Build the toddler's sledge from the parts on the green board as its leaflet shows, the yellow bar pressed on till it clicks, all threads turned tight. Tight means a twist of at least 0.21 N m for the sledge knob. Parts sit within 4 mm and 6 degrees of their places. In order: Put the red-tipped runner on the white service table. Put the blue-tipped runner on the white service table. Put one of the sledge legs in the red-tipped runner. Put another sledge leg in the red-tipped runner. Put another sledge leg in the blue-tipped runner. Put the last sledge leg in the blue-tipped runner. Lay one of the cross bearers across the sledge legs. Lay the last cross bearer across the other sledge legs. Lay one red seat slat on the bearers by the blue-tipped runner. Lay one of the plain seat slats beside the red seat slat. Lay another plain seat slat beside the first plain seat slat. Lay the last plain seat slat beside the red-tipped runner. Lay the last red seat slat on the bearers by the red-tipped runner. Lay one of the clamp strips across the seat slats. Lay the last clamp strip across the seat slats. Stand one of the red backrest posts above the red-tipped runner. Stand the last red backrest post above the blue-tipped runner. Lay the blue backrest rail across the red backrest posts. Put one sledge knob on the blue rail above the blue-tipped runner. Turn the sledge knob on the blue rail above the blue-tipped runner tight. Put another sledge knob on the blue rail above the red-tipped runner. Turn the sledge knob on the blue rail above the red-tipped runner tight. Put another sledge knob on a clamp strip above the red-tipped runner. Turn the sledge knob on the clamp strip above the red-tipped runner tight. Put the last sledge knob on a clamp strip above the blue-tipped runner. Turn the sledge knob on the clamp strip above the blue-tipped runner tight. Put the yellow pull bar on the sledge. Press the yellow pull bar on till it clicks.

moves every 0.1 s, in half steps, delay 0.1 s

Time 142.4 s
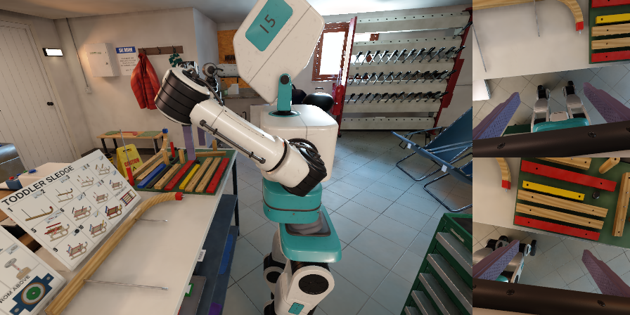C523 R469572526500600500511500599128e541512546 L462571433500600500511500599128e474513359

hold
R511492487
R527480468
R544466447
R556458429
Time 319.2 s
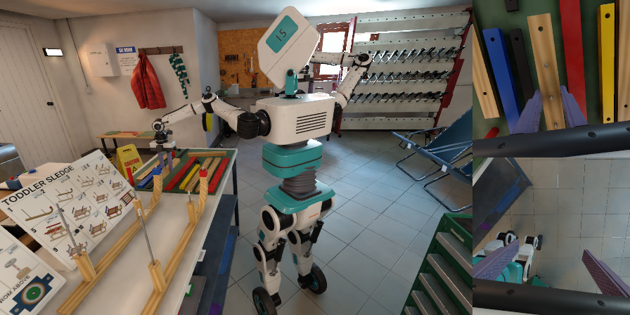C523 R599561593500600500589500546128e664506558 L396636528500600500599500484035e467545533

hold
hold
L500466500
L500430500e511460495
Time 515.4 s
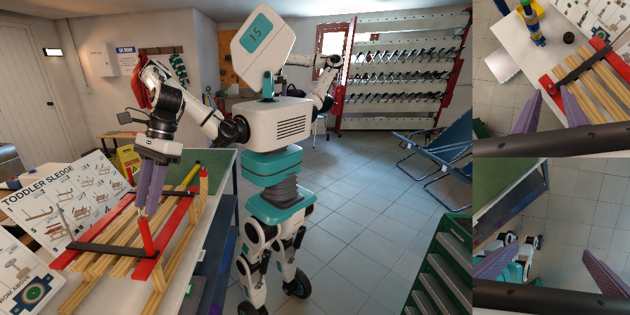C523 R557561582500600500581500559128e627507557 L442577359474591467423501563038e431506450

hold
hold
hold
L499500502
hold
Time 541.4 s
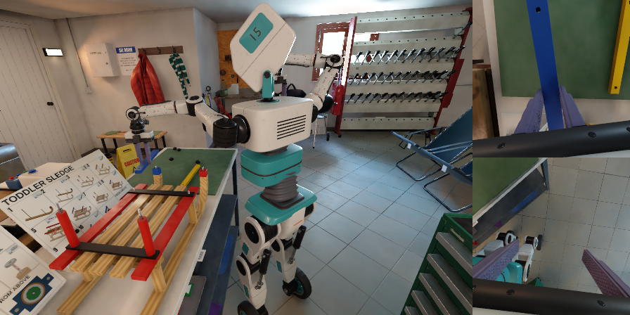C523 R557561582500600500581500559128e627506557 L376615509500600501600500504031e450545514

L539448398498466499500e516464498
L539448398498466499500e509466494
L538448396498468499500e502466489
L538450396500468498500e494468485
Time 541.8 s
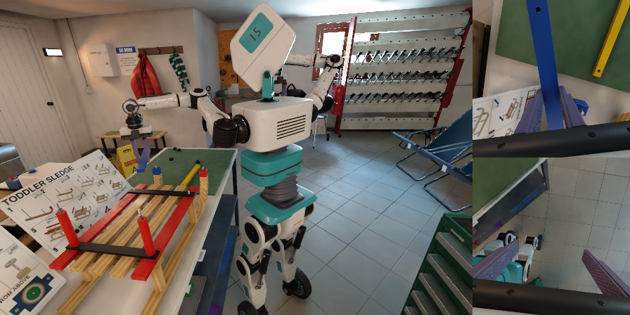C523 R557561582500600500581500559128e627506557 L386602484499600500595500531031e455534514

L538450396500466498500e489466480
L538450396498466499500
L538448396498466499500
L538448396500468498500
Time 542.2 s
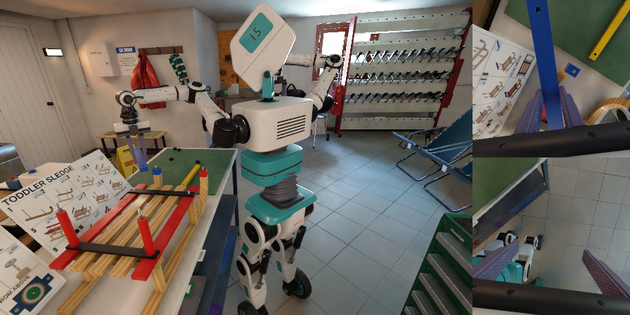C523 R557561582500600500581500559128e627506557 L393592464500600500585500552031e453529510

L538450396500468498500
L538450396498466499500e473462457
L538450396498466499500
L538448396498468500500
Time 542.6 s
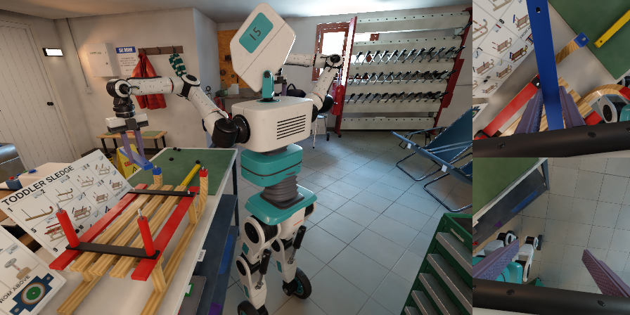C523 R557561582500600500581500559128e627506557 L402580441500600501569500572031e447520502

L537448396498468500500
L537450398498468499500
L537450398500468498500
L539450398500466500500
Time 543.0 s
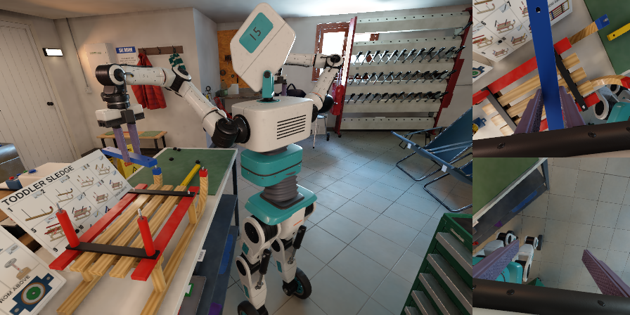C523 R557561582500600500581500559128e627506557 L410569418500600500549499587031e440513488

L539450398498466500500
L537450400498468500500e490470416
L534452403498470500500e496472415
L530462421498476500500e497480429
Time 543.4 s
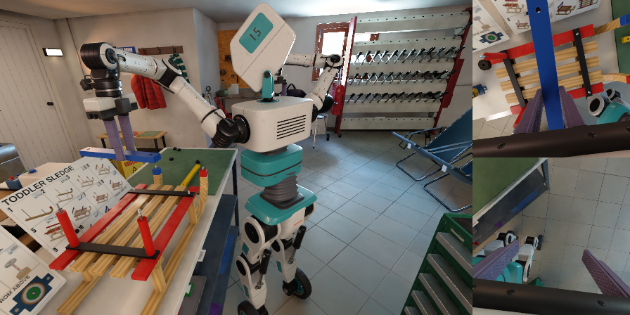C523 R557561582500600500581500559128e627506557 L418558395500600501525499597031e436505469

L521474443498482499500
L510486473
L502496493500498500500
hold
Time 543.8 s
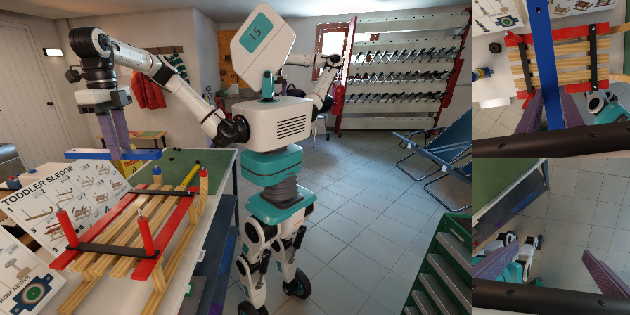C523 R557561582500600500581500559128e627506557 L422553385501600500515500599031e435502457

hold
L496514474
L492532449
L489548429
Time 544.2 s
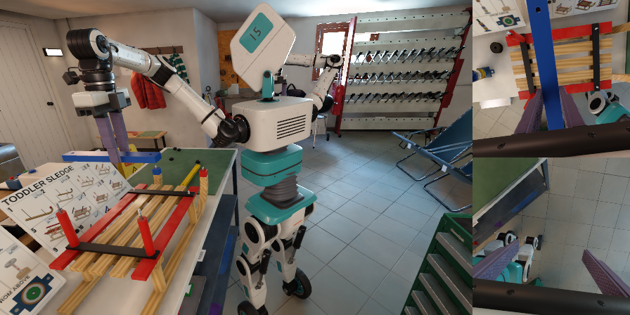C523 R557561582500600500581500559128e627506557 L422555381500600500515500599031e434503455

L489554420
L492544434499502502500
L495532456
L497520472
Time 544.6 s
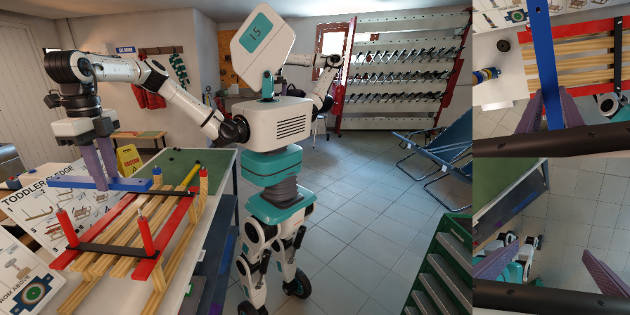C523 R557561582500600500581500559128e627506557 L420566366500600501515499599031e431506440

L495516481
L496516483
L498516484
L499516486
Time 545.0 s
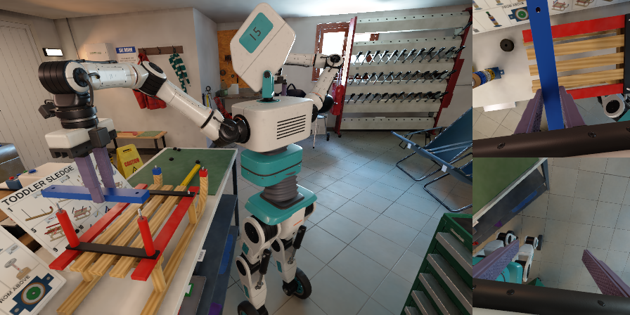C523 R557561582500600500581500559128e627506557 L419570361500600500515500599031e430507436

L500518490
hold
L500502500
hold
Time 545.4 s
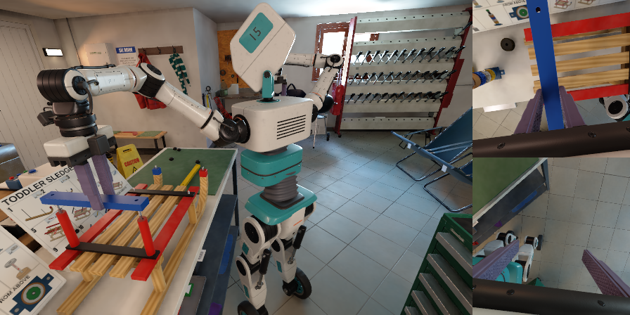C523 R557561582500600500581500559128e627506557 L419573360500600500515500599031e430509434

hold
L500500500
L500504500
L500506500
L500508500
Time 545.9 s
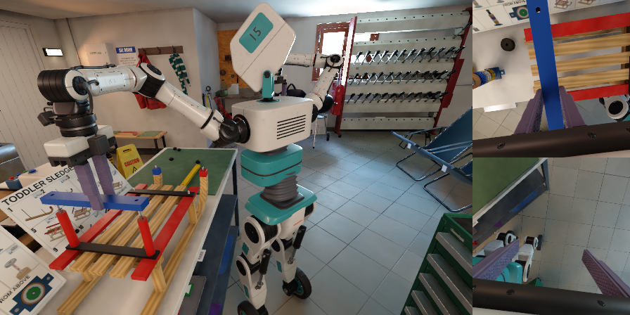C523 R557561582500600500581500559128e627506557 L419573360500600500516500599031e430509434

L500510500e502498501
L500510500e502498501
L500506500e500500502
Le498500500
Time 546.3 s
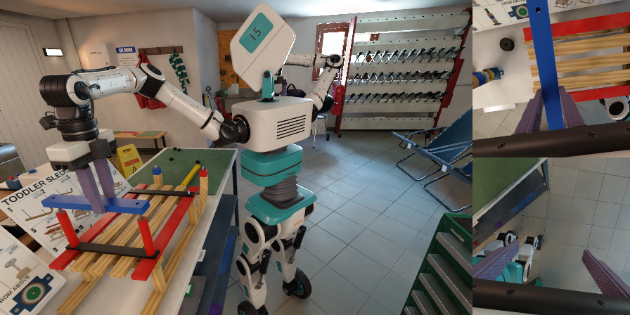C523 R557561582500600500581500559128e627506557 L419576360500600500515500599031e430509434

hold
L500500500
hold
hold
L500502502
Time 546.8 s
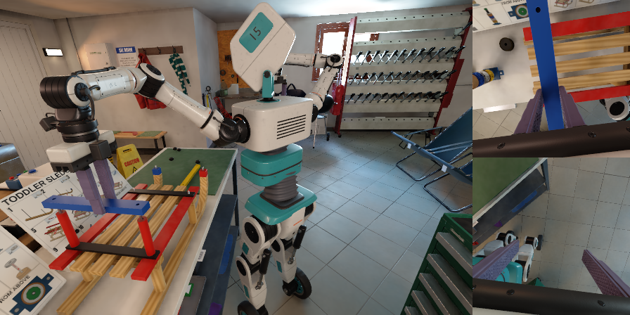C523 R557561582500600500581500559128e627506557 L419576360500600500515500599031e429509434

hold
L500504500
L500506500
L500508500
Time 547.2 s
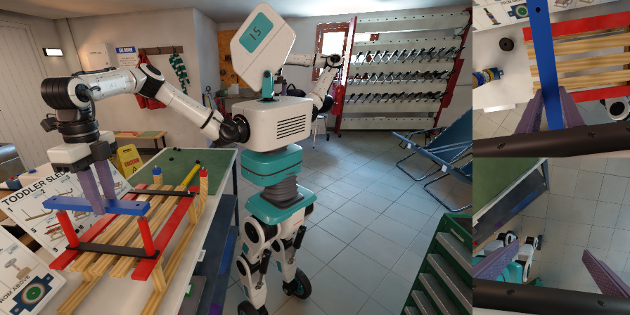C523 R557561582500600500581500559128e627506557 L419577360500600500516500599031e429509434

L500508500
L502508500
L500508500
L500508500
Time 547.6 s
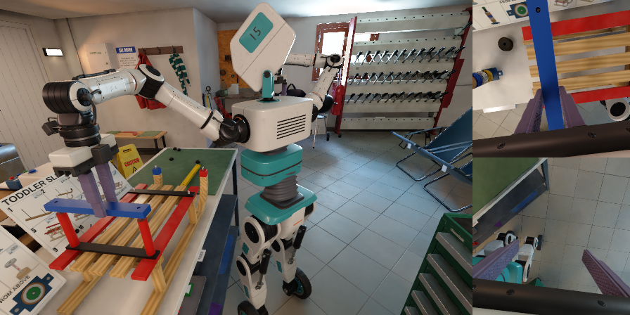C523 R557561582500600500581500559128e627506557 L419579360500600500516500599031e429510434

L500508500
hold
L500500500500500500500
L500498500500500502500
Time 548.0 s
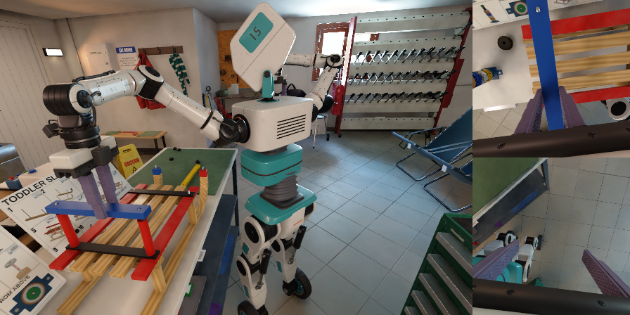C523 R557561582500600500581500559128e627506557 L419580360501600499516500599031e428510434

hold
hold
hold
hold
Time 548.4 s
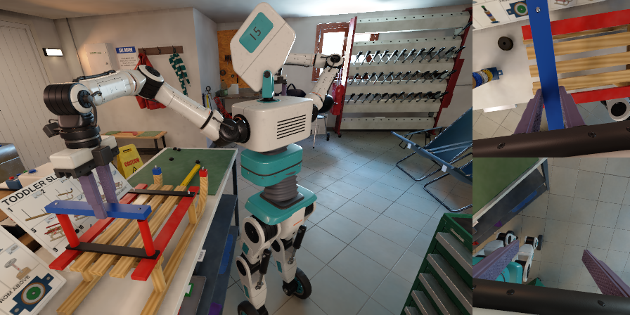C523 R557561582500600500581500559128e627506557 L419579360500600500516500599031e428510434

L498494500
L498488500
hold
L500496500
hold
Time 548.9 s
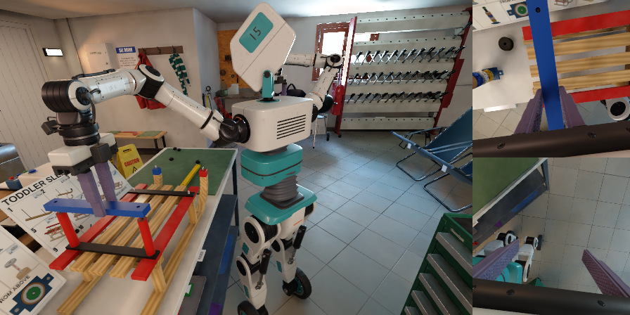C523 R557561582500600500581500559128e627506557 L418578360500600500516500599031e429510434

hold
L500500500
L500504500
L500508500
L500510500
L500510500
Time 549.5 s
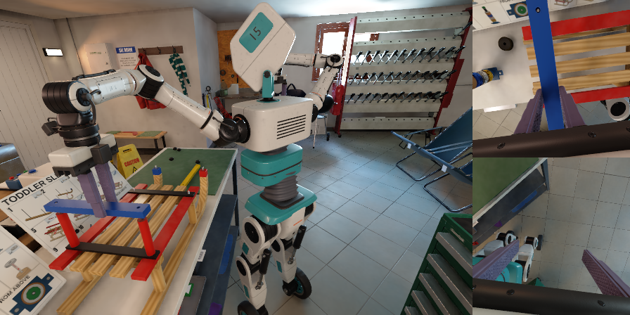C523 R557561582500600500581500559128e627506557 L418579360500600500516500599031e428510434

hold
hold
hold
hold
L500506500
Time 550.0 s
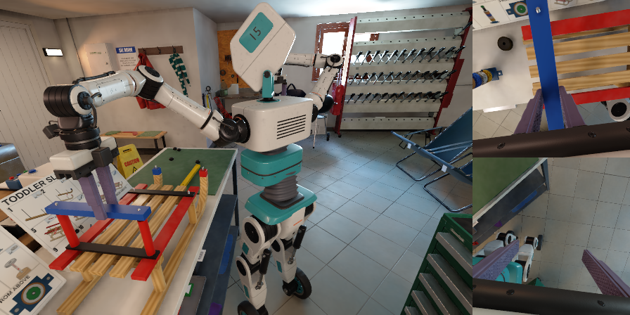C523 R557561582500600500581500559128e627506557 L418580360500600500516500599031e428510434

L500512500
hold
hold
hold
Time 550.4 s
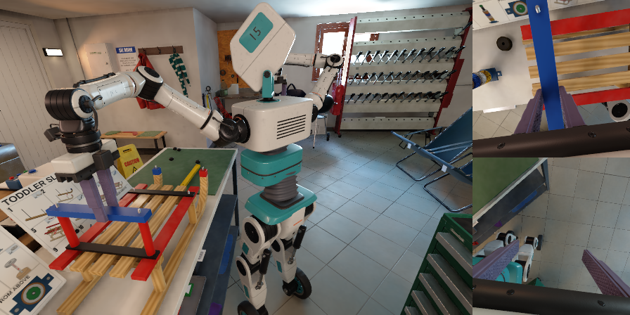C523 R557561582500600500581500559128e627506557 L418582360500600500516500599031e428511434

L500500500
L500500500500500500510
L500500500500500500509
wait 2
L500496500
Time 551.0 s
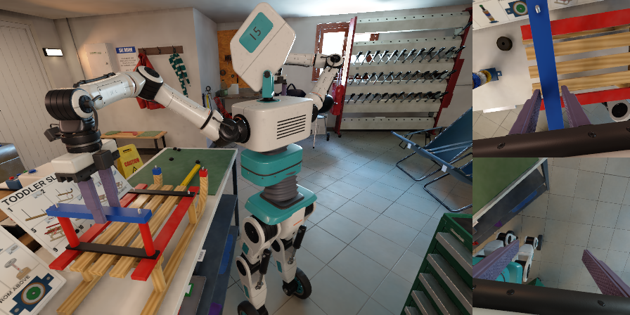C523 R557561582500600500581500559128e627506557 L418582360500600500516500599041e428511434

L500470500
L500442500
L500432502
L500440500
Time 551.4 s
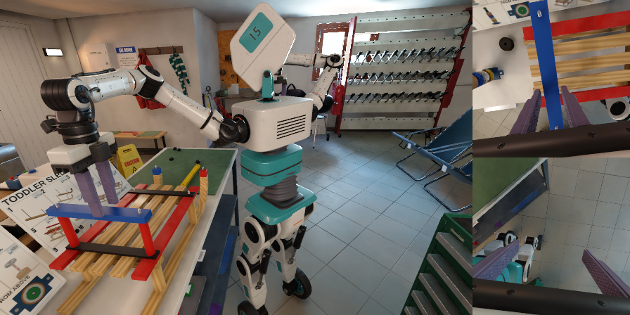C523 R557561582500600500581500559128e627506557 L418575360500600499516500599040e429509434

L500466500
L500490500
hold
hold
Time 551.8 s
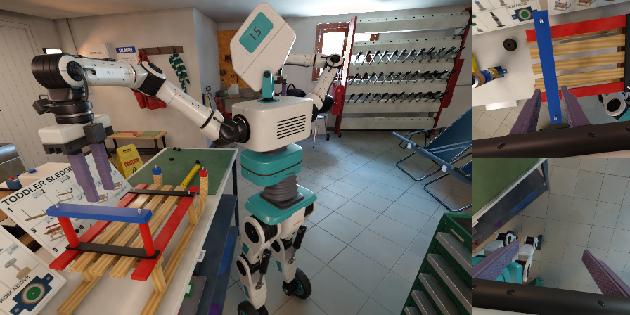C523 R557561582500600500581500559128e627506557 L418567360500600500516500599040e431508434

B500500499
B500500493
B500500483
B500500470
L501500502 B500500458
